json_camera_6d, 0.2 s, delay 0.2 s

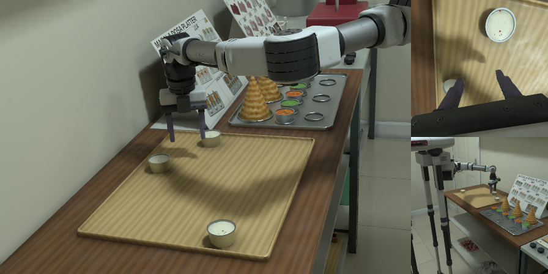R -45 -5 1374, 9 91 41, 99 -11 2, 66. Base. Camera 631, -10 -91 -41
{"arm": {"position": [-0.045, -0.005, 1.374], "rotation": [-0.062, -0.409, 0.910, 0.994, -0.107, 0.019], "gripper": 0.066}, "base": [0.000, 0.000, 0.000]}

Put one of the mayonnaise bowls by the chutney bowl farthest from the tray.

{"arm": {"position": [-0.113, 0.024, 1.350], "rotation": [-0.061, -0.403, 0.913, 0.994, -0.107, 0.019], "gripper": 0.066}, "base": [0.000, 0.000, 0.000]}
